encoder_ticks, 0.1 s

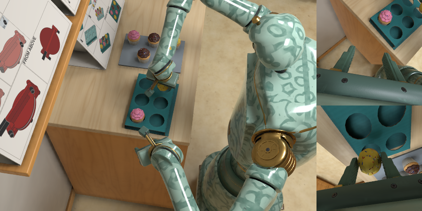R joints 121 16 -123 107 -104 93 -23, 424 -122 101, -2 -31 -95, 98 -22 5, 48. L joints 66 66 -55 132 -122 75 -14, 441 177 159, 36 -51 -79, -82 -57 0, 60. Torso joints 314. Base. Camera 354 730 1326, 5 -52 -85, -99 -14 2
3420,2227,652,3267,864,3105,1784,48,2795,2797,1417,3545,661,2902,1887,60,314,0,0,2048

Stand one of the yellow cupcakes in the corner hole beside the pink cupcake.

3409,2266,696,3298,851,3059,1884,47,2796,2796,1417,3545,659,2904,1888,60,314,0,0,2048
